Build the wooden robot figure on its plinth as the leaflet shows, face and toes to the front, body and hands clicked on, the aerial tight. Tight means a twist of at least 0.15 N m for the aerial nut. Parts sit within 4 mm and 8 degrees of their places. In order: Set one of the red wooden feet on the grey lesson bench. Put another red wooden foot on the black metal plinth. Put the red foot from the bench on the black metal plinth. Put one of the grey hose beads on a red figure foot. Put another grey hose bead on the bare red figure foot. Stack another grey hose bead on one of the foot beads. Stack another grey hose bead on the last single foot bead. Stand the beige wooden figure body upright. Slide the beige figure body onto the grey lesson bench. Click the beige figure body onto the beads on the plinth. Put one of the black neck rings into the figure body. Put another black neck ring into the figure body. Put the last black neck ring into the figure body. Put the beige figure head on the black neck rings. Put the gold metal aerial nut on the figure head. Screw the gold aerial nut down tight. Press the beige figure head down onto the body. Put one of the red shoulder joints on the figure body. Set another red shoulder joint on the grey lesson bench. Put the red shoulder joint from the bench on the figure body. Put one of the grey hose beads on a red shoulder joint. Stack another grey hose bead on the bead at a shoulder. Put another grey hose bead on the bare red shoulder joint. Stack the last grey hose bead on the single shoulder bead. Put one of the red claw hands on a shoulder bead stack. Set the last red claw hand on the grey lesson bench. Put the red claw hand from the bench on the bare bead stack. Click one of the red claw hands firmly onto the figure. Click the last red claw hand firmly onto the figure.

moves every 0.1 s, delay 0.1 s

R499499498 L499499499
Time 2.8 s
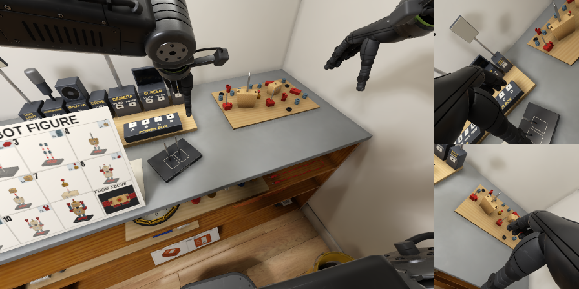C548 R572544345500600500479500598081t513490603i518589604m503590605r489590602l476588586e620521265 L483560345500600500521500402081t513510603i518411604m503410605r489410602l476412586e425501280 E488548

L498493497501500500500
L496483495502500500500
L491473489507500499500
L484467480514500499500
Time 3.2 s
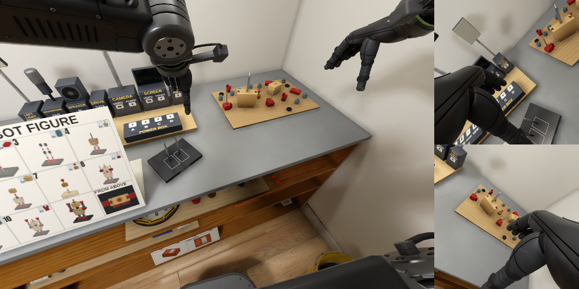C548 R572544345500600500479500598081t513490603i518589604m503590605r489590602l476588586e620521264 L482557344500600501521501402081t513510603i518411604m503410605r489410602l476412586e424501279 E488548

L476467472520501498500
L470470466523501498500e463486454
L467474463523502498500e459491452
L465477463523502498500e458498451
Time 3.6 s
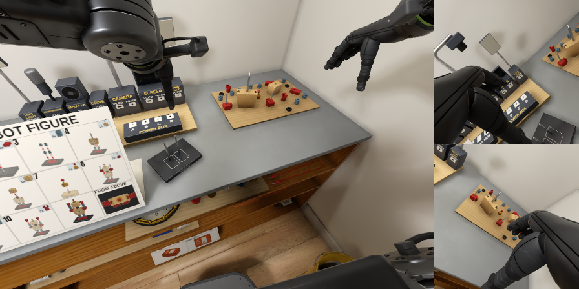C548 R572544345500600500479500598081t513490603i518589604m503590605r489590602l476588586e621521265 L475547337502597523520522405081t513510603i518411604m503410605r489410602l476412586e415496268 E488548

L463478465523502499500
L459478470523502499500
L457477476523503499500
R499499499 L455477484523504499500
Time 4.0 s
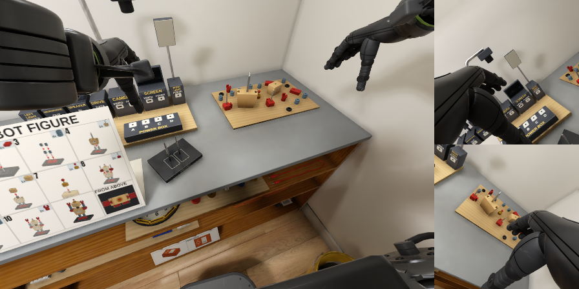C548 R572544345500600500479500598081t513490603i518589604m503590605r489590602l476588586e621521265 L463539327505588548519546413081t513510603i518411604m503410605r489410602l476412586e400497253 E488548

L454477493523504499500e451550467
L453478502523504499500
L453479510524504500500
L454480517524505500500
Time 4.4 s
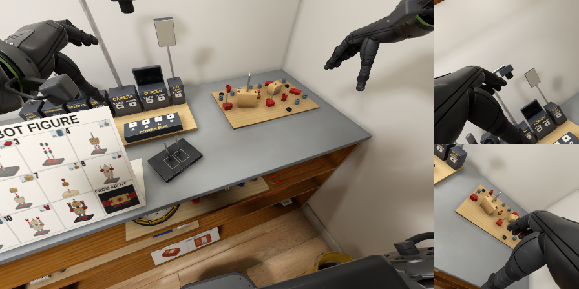C548 R572544345500600500479500598081t513490603i518589604m503590605r489590602l476588586e621521265 L448531326509572569515567428081t513510603i518411604m503410605r489410602l476412586e384511241 E488548

L456481520524505501500
L457482521523505501500
L462485519520504501500
L468488516516504501500
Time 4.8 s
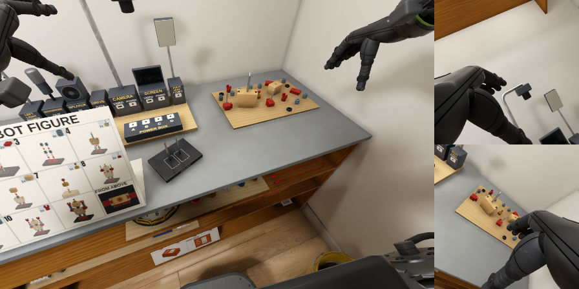C548 R572544345500600500479500598081t513490603i518589604m503590605r489590602l476588586e621521265 L434524333513551585511584447081t513510603i518411604m503410605r489410602l476412586e376528234 E488548

L479492510511503501500
L489495505
L496498501503500500500
hold
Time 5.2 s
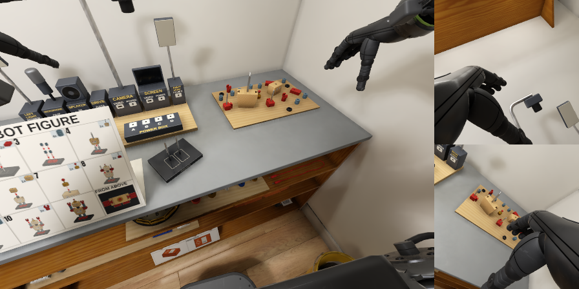C548 R572544345500600500479500598081t513490603i518589604m503590605r489590602l476588586e621521265 L428521337516541590509590457081t513510603i518411604m503410605r489410602l476412586e374535231 E488548

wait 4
L500499498
hold
hold
L500499498
hold
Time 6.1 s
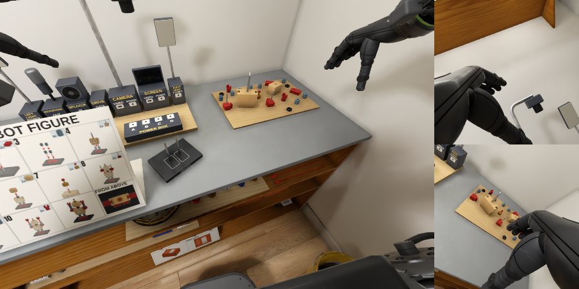C548 R572544345500600500479500598081t513490603i518589604m503590605r489590602l476588586e621521265 L428521337516541590509590458081t513510603i518411604m503410605r489410602l476412586e374535231 E488548

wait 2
R499500499500501502500
R496500498499503508500e501503499
R491499498498507516500e503506497
R486497498496511526500e505509496
R480494498494515537500e506513495
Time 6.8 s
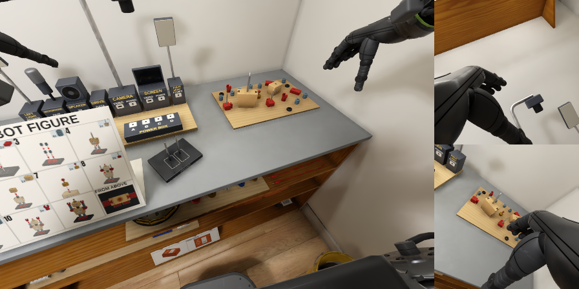C548 R570544345493600499482500598081t513490603i518589604m503590605r489590602l476588586e621522265 L428521337516541590509590458081t513510603i518411604m503410605r489410602l476412586e374535231 E488548

R476489499490518547500e508517494
R473483501486522557500e508521495
R472473503480524566500e508524497
R474464507473526574500e508529500
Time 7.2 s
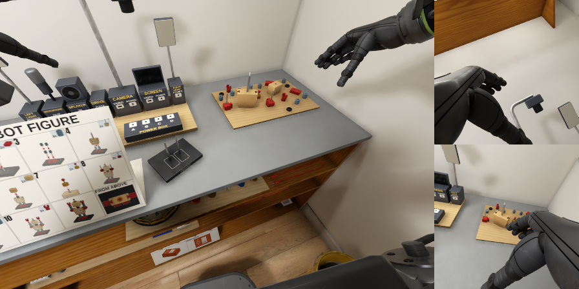C548 R561541345447585496501505600081t513490603i518589604m503590605r489590602l476588586e624527263 L428521337516541590509590458081t513510603i518411604m503410605r489410602l476412586e374535231 E488548

R480454511466525581500e507532503
R489448518457524588500e506535507
R500446525449521593500e504534511
R510451533440516597500e501531517
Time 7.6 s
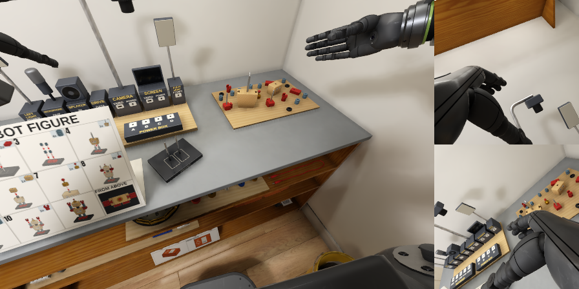C548 R552525349401510503507545589081t513490603i518589604m503590605r489590602l476588586e626537263 L428521337516541590509590458081t513510603i518411604m503410605r489410602l476412586e374535231 E488548

R518461541434509599500e499528521
R520476548428503600500e495525526
R518494553424498600500e491523531
R510513555421494598500e489515533 Le501498500
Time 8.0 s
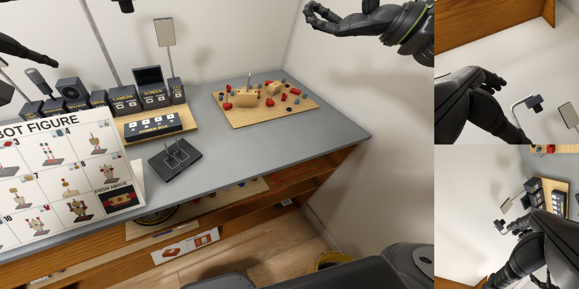C548 R558508363444429543444570544081t513490603i518589604m503590605r489590602l476588586e626547269 L428521337516541590509590458081t513510603i518411604m503410605r489410602l476412586e373535231 E488548

R498530552420492595500
R484542545420492592500
R471552536420494587500e483491535 Le500500500
R463558524422499579500e482486532
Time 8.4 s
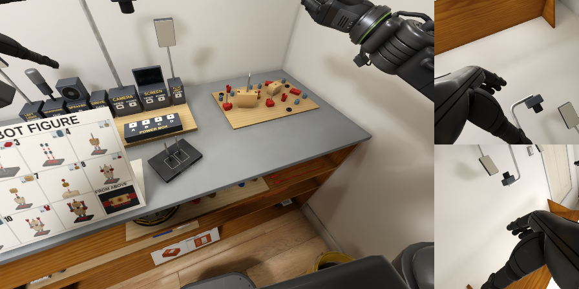C548 R562516382506470595400492503081t513490603i518589604m503590605r489590602l476588586e622551280 L428521337515541590509590458081t513510603i518411604m503410605r489410602l476412586e374535231 E488548

R461560513425506571500e481479530
R464561503428514562500e481472526
R470559494432521552500e481470523
R480553486438528542500e481465518
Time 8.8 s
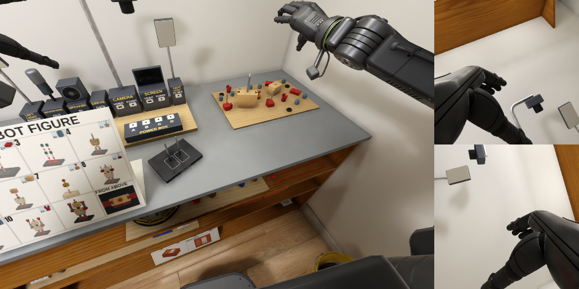C548 R550539389496557582439434543081t513490603i518589604m503590605r489590602l476588586e616546290 L428521337515541590509590458081t513510603i518411604m503410605r489410602l476412586e374535231 E488548

R489545481445532533500e483465513
R498536477453534525500e484468510
R505527477461534518500e486470506
R509520478468531512500e488473503
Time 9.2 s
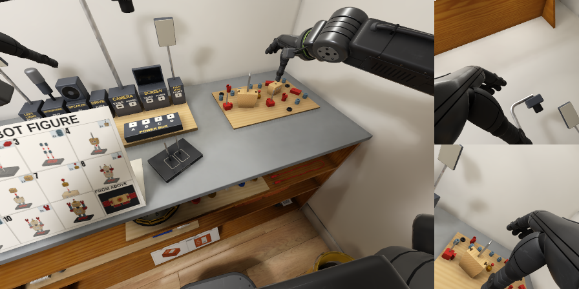C548 R544557383481592534487463592081t513490603i518589604m503590605r489590602l476588586e611534295 L428521337515541590509590458081t513510603i518411604m503410605r489410602l476412586e374535231 E488548

R510514481476527508500e490476501
R509509484482522505500e492482501
R507505488488516503500e494487501
Re496492501
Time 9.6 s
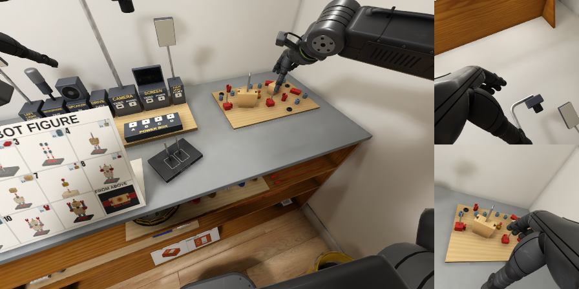C548 R547563375476596511522494597081t513490603i518589604m503590605r489590602l476588586e608527295 L428521337516541590509590458081t513510603i518411604m503410605r489410602l476412586e374535231 E488548

hold
hold
hold
hold
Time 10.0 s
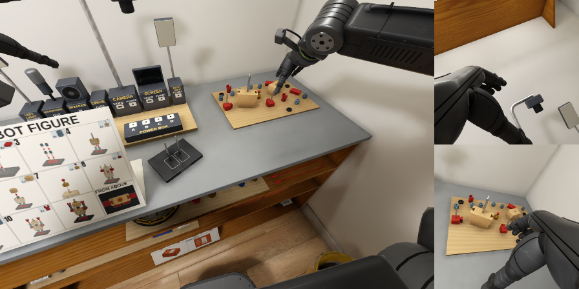C548 R548564374475597508530500595081t513490603i518589604m503590605r489590602l476588586e607525295 L428521337516541590509590458081t513510603i518411604m503410605r489410602l476412586e374535231 E488548

hold
R501499498
hold
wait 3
B501497504
